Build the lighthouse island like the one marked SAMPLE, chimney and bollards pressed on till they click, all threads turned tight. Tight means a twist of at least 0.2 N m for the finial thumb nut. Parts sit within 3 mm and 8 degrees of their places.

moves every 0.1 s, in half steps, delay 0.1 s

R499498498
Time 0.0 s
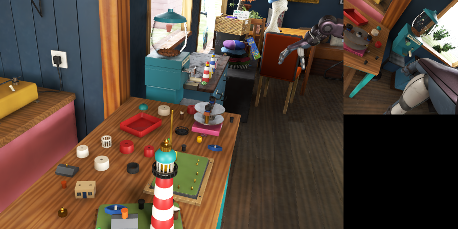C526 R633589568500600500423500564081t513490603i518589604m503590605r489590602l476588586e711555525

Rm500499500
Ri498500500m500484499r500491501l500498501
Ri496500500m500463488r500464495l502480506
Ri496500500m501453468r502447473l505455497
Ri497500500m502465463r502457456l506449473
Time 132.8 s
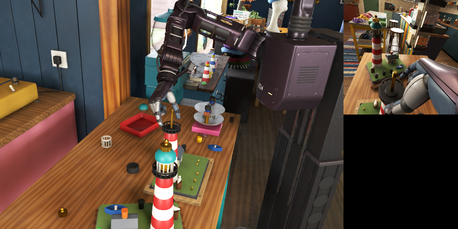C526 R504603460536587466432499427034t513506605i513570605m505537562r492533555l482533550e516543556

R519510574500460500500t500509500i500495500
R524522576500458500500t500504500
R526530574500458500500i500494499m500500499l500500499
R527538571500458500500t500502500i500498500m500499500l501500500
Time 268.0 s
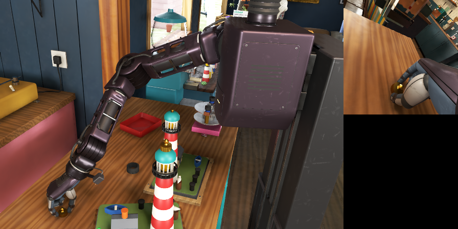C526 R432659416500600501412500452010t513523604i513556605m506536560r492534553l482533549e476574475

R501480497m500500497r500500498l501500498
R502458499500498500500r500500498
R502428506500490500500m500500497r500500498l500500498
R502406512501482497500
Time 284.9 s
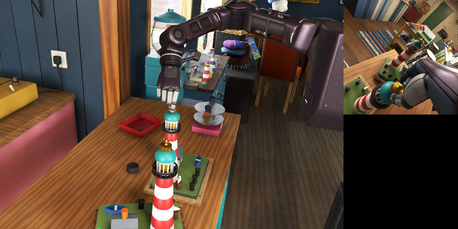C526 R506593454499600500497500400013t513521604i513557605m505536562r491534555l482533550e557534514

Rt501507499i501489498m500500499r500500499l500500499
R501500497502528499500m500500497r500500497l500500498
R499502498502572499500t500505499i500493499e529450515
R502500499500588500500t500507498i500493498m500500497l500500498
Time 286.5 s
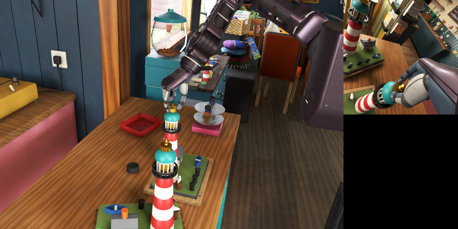C526 R506593454500600501407500462009t514525604i513556606m506538554r492535548l482535544e560513510

R501498502501622502500t500510497i502483494e444504437
R503500501500630500500t499510497e438478401
R503500501500632500500i501485495e443464378
R507498502502632499500e456450361
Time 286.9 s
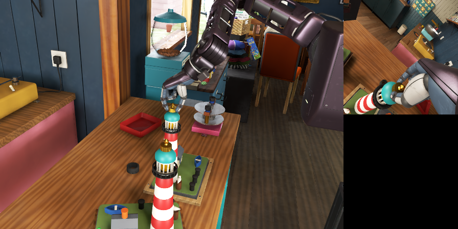C526 R505593454500600499412500548009t514524604i514554605m506537553r492536547l482535543e548511492

R507498502502630499500e469458362
R507498502502630499500e473490391
R508498499500608500500t500507498i501492498e478512431
R509498497500562500500t500501500i500499500
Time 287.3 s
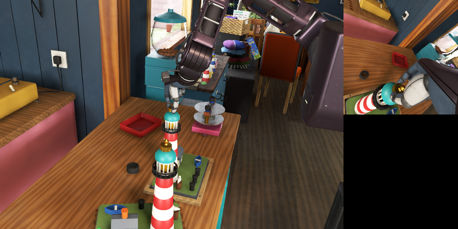C526 R505593454499600500480499598009t514524604i513554605m506537553r492536547l482535543e543507471

R509498497501500497500t500498500i500502500
R510498499501436497500t500496500i500504500
R508500497501392497500t499496500i500504500e524480557
R506500498499376498500e530488585
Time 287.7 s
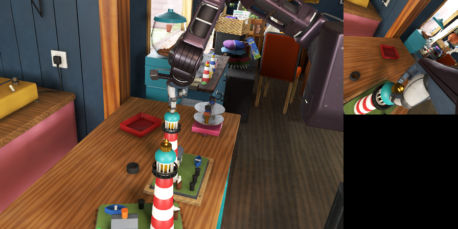C526 R505593454499600501479499598014t514521604i513557605m506537553r492536547l482535543e544506471

R503500497499372498500i500502500m500499504r500499503l500500501e531522620
R501498497499372498500t500499500i500502500m500499505r500499504e541536636
R499500498500372500500t500499500m500500505l501498503e552554639
R500500500500376500500m500500503r500500502e559556621
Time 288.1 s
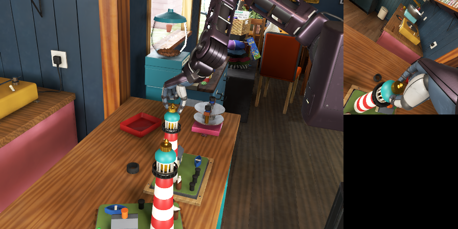C526 R506593454500600500411500546017t513518604i513561605m506536556r492535550l481535544e550508493

R502498499500384500500t499499500m500500503r500500502l500499502e558550599
R499498498500398500500m500500503l500500501
R499500496500410500500r500500502l500500501
R499500496498420501500m500500502l500500501
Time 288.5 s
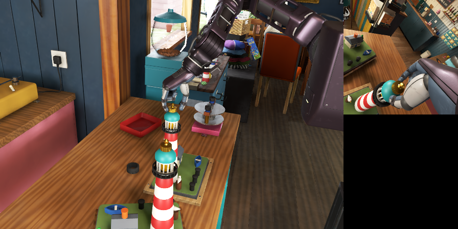C526 R507593454501600501405501469019t513518604i513561605m506536560r492535553l482533547e560516511

R497496499498436501500r500500502l500500501e504472488
R496496499499448503500l500500501e505518513
R499498496501450502500l500500501e508568542
R501500497500450500500r500499501l500500501e508592548
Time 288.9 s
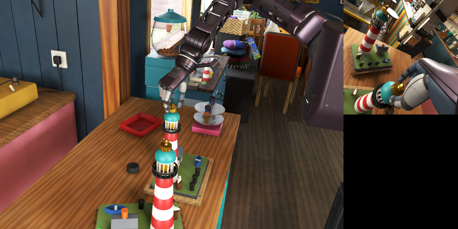C526 R506593454500600501429500429019t513517604i513561605m506536562r492534555l482533548e561513511

R502500499500448500500t500504500i499496500l501499502e504594537
R501500497502426499500e489602517
R501500496502402499500t500504500i500495500
R502500495498420501500t500504500i500495500
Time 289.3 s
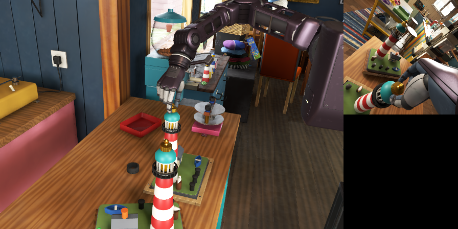C526 R506593454500600501470501405014t513521604i512558605m506536562r492534556l482532550e559536517

R502498495498458501500i500494500
Rt500501500i500498500
Rt500507498i501493498m500500499r500500499l500501499
Rt500512497i502488496m500500497r500500497l500500498
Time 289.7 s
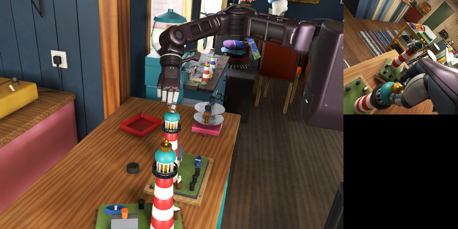C526 R506593454500600500497500400012t513521605i512556606m506536562r492534556l483532550e557539515

Rt501515496i503486495
Rt501514496m500500497l501500498
R499500498500504500500t500511497i501490497m500500497r500500498l501500498
R500500500500534500500t500507499i500494499r500500498
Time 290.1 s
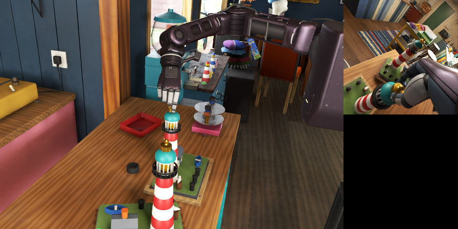C526 R506593454500600500497500400010t513523604i514554605m506537559r492533553l483533548e557539515

R502500499501576502500t500506499m500500497r500500498l500500498e531460523
R502500499501596502500t500507498i501492498r500500498
R501500497500590500500t500508498i501489497m500500498r500500498
R501500497500580500500t501509498i501487497m500501498r500501498l500501499
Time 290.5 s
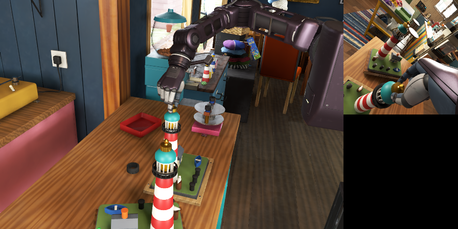C526 R506593454499600501451501413010t512524604i513556606m506537555r492533550l483533545e562532518

R501500497500576500500t502510498i501486496l500501499
R504500499498580501500t503512497i502485495m500501498r499501498l500501499
R502500499498586501500t503514496i503484495l500501499
R502500499499594503500t503513496r500501499l500501499
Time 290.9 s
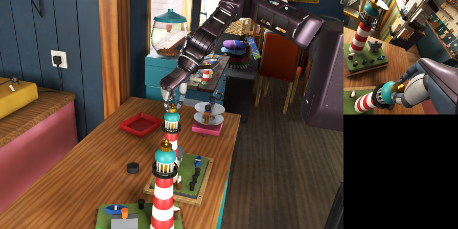C526 R506593454500600500409501458010t512524604i513556606m506538553r492534548l482534544e562525517

R502500499501608502500r500501499l500501499
R501500497500622500500r500501499e438484432
R502500495500628500500e428438390
R503500497502628499500t501512497r500501499e436404357
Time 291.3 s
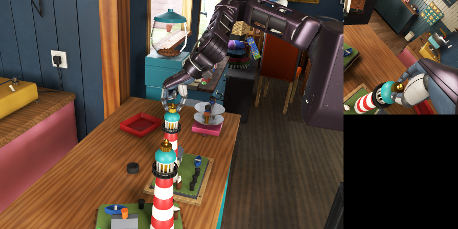C526 R506593454500600499403500524010t513524604i514556606m506538553r492535547l482535543e555526510

R504500499502628499500t502512497i501485495e452400339
R504500499502630499500i502483494e468424340
R504498499503632501500i502484495e472468372
R504498499503616501500t501509497i501490497e476502413
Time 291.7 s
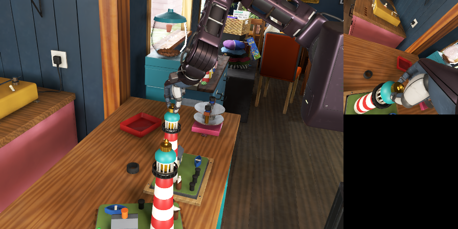C526 R506593454499600500467500595010t513523604i513555605m506538553r492536547l482535543e544507475

R503500497500568500500t500502500i500498500
R503500497499510498500t500499500i500502500
R504498499500446500500t500497500i500504500
R504498499500400500500t500495500i500505500m500500501r500500501l500500501
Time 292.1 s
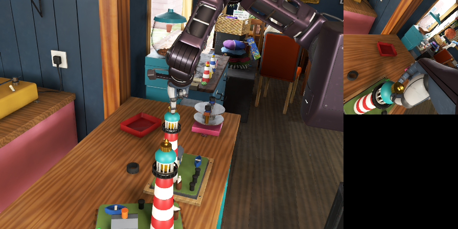C526 R506593454499600500482499598014t513521605i513558606m506538553r492536547l482535543e543507472

R504500499500378500500t500494500i500505500m500499504r500499503l500498502e531480570
R503500497499372498500t500496500i500503500m500500505r500497504l500498504e532514612
R503500497500372500500m500500505r500498505l500499503e540534632
R502500499500372500500m499500505e549550640
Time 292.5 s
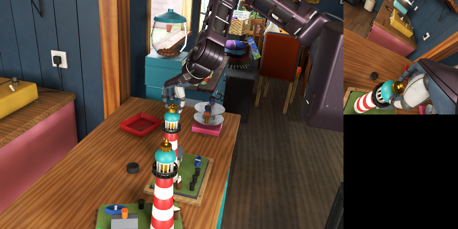C526 R506593454500600500414500551021t513516604i513562606m506537558r492534551l482533546e549508491

R502498499500376500500l501500501e557556626
R502498499500380500500m500499503r500500502l500500501e561552608
R500500500501394502500m500500501l500500501
R499500498500408500500t500501500m500500501r500500502l500500501
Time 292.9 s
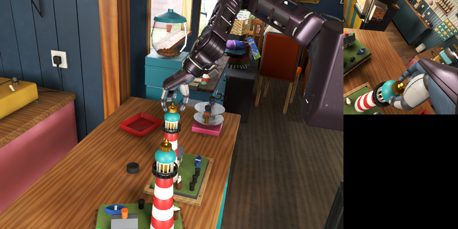C526 R507593454500600501402501480021t513516604i513563606m505537561r492534553l482533547e557516509

R501500496499418498500r500500502l501499502
R499498496498434501500e502454474
R495496498499448503500i499499500l500500501e501492496
R495496498501456502500l500500501
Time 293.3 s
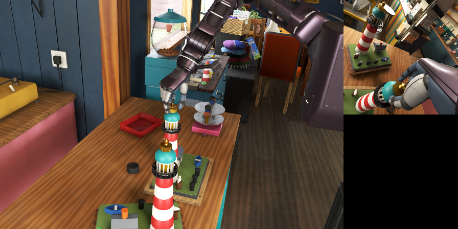C526 R506593454500600501428500431020t513517604i513562606m505537562r492533556l482532549e561510509

R502500499500458500500e509582552
R502500499500458500500
R502500499500452500500t499505500i500494500e500590532
R501500496502426499500e489600517
